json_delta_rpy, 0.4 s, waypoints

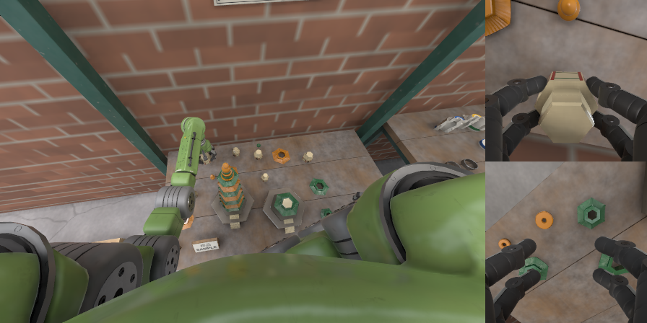R 168 -503 193, 0 0 -100, 58 81 0, 57, tips 18 -37 146, 18 36 147, -18 36 146, -18 -36 147. L 561 121 74, 0 0 -100, -23 97 0, 36, tips 19 26 145, 18 -26 145, -18 -27 145, -18 27 146. Base. Camera 97 -11 830, 48 -7 -87, -15 -99 0

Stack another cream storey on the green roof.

{"right": {"position": {"x": -0.4, "y": 0.2, "z": 0.2}, "rotation": {"roll": -0.1, "pitch": -0.1, "yaw": 0.0}, "index": {"index_x": 0.0, "index_y": 0.1, "index_z": 0.0}, "middle": {"middle_x": 0.0, "middle_y": 0.9, "middle_z": 0.0}, "ring": {"ring_x": 0.0, "ring_y": -1.0, "ring_z": 0.0}}, "left": {"position": {"x": -73.7, "y": 133.1, "z": 68.5}, "rotation": {"roll": 0.0, "pitch": 0.4, "yaw": -0.5}, "grip": 0.16, "thumb": {"thumb_x": -0.3, "thumb_y": -13.3, "thumb_z": -3.9}, "index": {"index_x": 0.0, "index_y": 21.2, "index_z": -6.9}, "middle": {"middle_x": 0.0, "middle_y": 21.9, "middle_z": -7.2}, "ring": {"ring_x": 0.0, "ring_y": -22.8, "ring_z": -7.4}}, "base": {"forward": 0.1, "left": 0.0, "turn_left": 0.0}}
